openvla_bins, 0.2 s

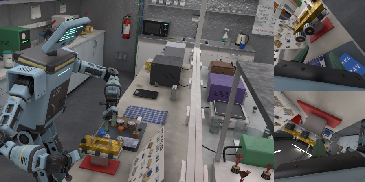R -278 329 1381, 43 3 90, -80 47 36, 0. L -170 222 1660, -2 84 -54, -60 43 68, 69. Base. Camera 953, 9 -93 -37

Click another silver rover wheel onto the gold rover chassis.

126 128 129 128 128 128 0 127 118 151 147 147 117 161 128 128 128
